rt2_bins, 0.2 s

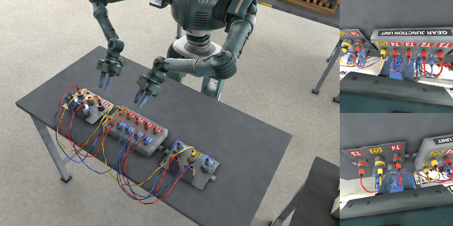R 487 -239 114, 63 6 -77, -11 99 -1, 26. L 485 -28 126, 61 -20 -76, 32 95 0, 26. Base. Camera 1171 571 1069, -57 -35 -74, -55 83 3

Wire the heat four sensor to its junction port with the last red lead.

0 100 117 157 128 128 128 195 101 140 151 128 128 128 196 128 128 128
